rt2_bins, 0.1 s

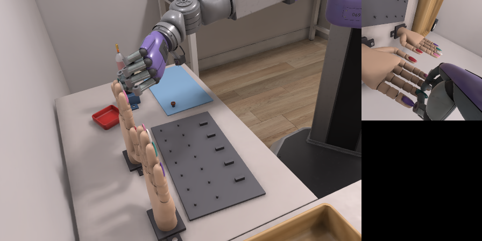R 752 -387 993, 73 -63 -26, 65 76 -1, 0, tips 18 37 104, 20 57 103, 7 33 77, -8 30 70, -17 31 62. Base. Camera 1126 35 1312, -64 -47 -61, -52 85 -11

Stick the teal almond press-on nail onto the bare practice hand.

0 128 128 128 128 128 128 255 128 128 128 128 128 128 128 128 128 128 128 128 128 128 128 128 128 128
